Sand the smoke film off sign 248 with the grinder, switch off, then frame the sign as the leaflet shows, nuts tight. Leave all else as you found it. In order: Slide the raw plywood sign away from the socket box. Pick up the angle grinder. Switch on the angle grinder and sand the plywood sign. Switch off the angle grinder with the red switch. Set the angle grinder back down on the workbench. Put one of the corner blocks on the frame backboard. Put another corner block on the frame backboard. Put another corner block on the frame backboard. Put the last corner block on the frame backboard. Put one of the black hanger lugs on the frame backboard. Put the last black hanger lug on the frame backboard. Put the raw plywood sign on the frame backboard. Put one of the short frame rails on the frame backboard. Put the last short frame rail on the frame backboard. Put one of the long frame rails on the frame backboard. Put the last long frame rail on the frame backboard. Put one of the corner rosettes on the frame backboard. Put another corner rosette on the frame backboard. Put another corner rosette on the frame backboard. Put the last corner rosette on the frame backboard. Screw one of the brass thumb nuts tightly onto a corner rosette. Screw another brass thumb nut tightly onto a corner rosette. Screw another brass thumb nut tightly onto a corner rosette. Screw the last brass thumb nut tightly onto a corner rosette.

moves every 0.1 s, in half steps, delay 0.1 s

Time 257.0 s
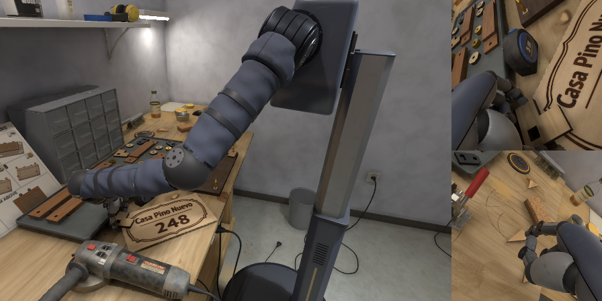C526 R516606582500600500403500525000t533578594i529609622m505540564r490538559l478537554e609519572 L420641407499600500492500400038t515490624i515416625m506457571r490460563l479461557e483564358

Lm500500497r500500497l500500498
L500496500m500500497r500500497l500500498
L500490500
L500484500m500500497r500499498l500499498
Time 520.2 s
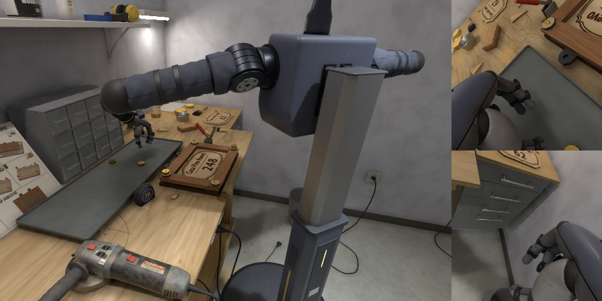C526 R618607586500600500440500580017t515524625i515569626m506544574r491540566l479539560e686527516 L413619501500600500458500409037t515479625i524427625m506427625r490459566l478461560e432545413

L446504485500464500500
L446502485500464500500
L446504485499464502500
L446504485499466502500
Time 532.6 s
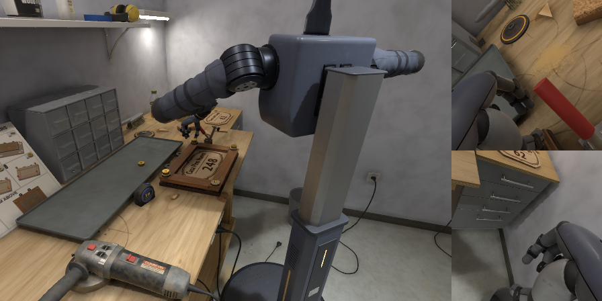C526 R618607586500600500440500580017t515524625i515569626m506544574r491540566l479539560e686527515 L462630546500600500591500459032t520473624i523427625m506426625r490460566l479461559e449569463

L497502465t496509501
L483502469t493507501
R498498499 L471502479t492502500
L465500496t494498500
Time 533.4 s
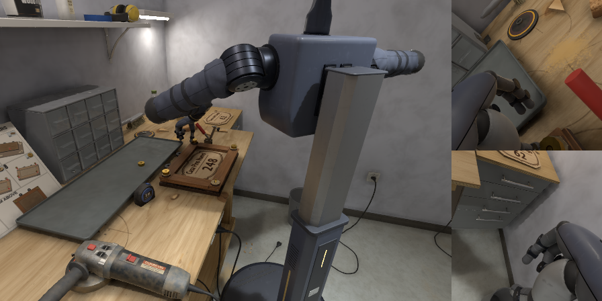C526 R618606586500600500440500580017t515524625i515569626m506544574r491540566l479539560e686527516 L454630542500600500591500459041t509483625i523427625m506426625r490460566l479461559e445567457

L520500528t507496500
L531500519t508500500
L538502507t508504500
L537502490t506507501e504504506
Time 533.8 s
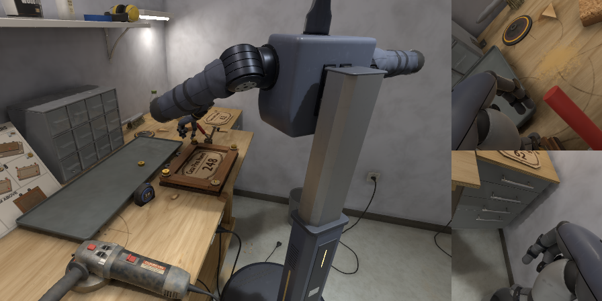C526 R618606586500600500440500580017t515524625i515569626m506544574r491540566l479539560e686527516 L458630547500600500591500459031t514473623i523427625m506426625r490460566l479461559e448568462

L528502476t503509501e496500492
L509502467t500506501
L507502468t497504500
L512500479t496502500
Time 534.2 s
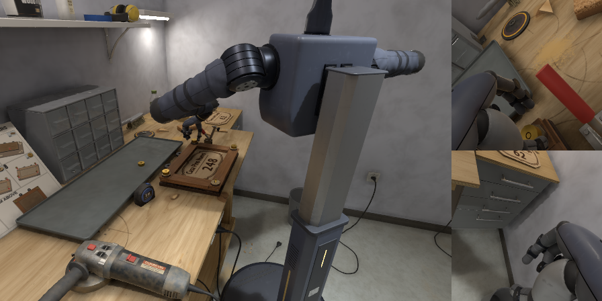C526 R618607586500600500440500580017t515524625i515569626m506544574r491540566l479539560e686527516 L463630542500600500591500459040t520482625i523427625m506426625r490460566l479461559e448569461

L512498489t496500500
Lt498498500
L504500501
L502500501
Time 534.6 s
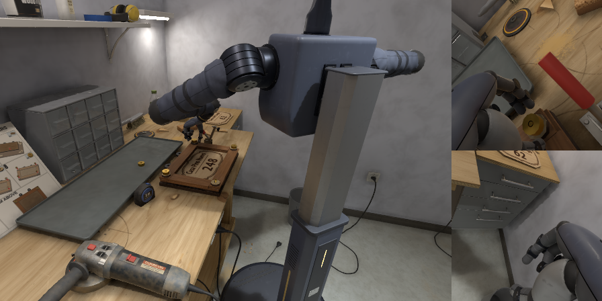C526 R618607586500600500440500580017t515524625i515569626m506544574r491540566l479539560e686527516 L465630540500600500591500459040t516482624i523427625m506426625r490460566l479461559e448569460

hold
L498500499
L493500502
L483502500
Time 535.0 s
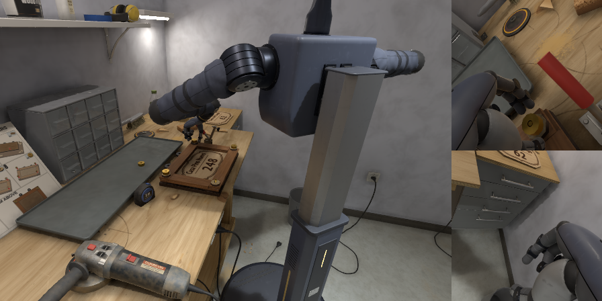C526 R618606586500600500440500580017t515524625i515569626m506544574r491540566l479539560e686527516 L465630540500600500591500459039t515481624i523427625m506426625r490460566l479461559e448569460

L473500493
L467500491
L463500496t499497500
L465500509t499493500
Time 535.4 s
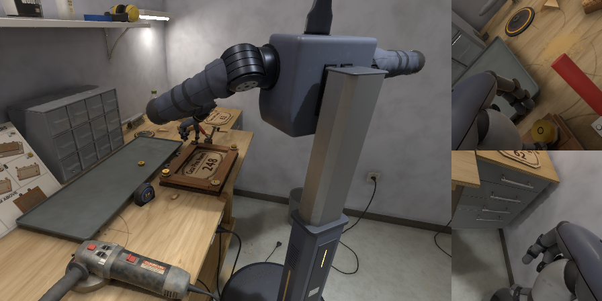C526 R618607586500600500440500580017t515524625i515569626m506544574r491540566l479539560e686527516 L459630539500600500591499458045t515486625i523427625m506426625r490460566l479461559e446568457

L472500524t500491500
L486500533t503491499
L504500535t505492499e511496529
L521500531t506495499
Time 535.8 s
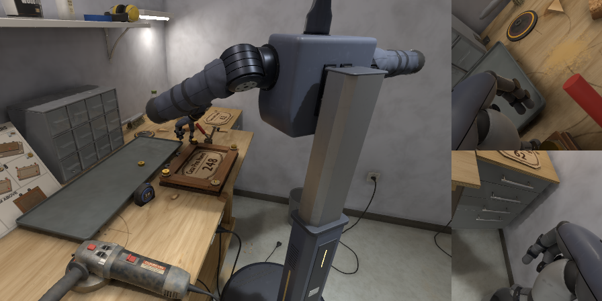C526 R618606585500600500440500580017t515524625i515569626m506544574r491540566l479539560e686527516 L454630543500600500591500459036t511478624i523427625m506426625r490460566l479461559e446568458

L531500519t506499500
L535500504t505503501
L532500488t503505501
L523502476t500507502
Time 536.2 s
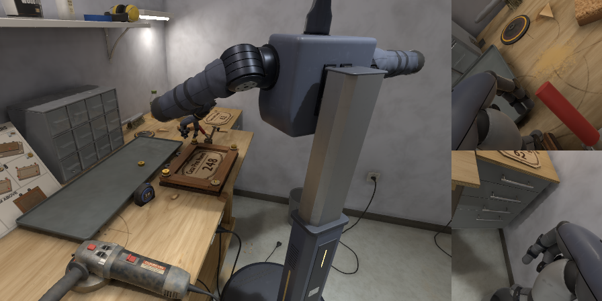C526 R618607586500600500440500580017t515524625i515569626m506544574r491540566l479539560e686527516 L460630547500600500591500459030t519472623i523427625m506426625r490460566l479461559e449568463

L511502470t498507501
L497502467t496507501
L481502470t493506500
L469500481t492502500
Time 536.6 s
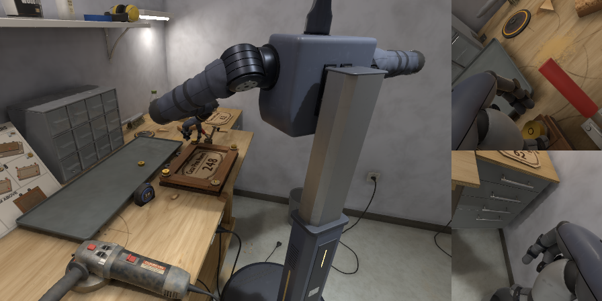C526 R618607586500600500440500580017t515524625i515569626m506544574r491540566l479539560e686527516 L462630541500600500591500459041t521483625i523427625m506426625r490460566l479461559e448569460

L464500494t492498499
L467500510t495494499
L477500524t499494499
L489498532t501494500e506492525
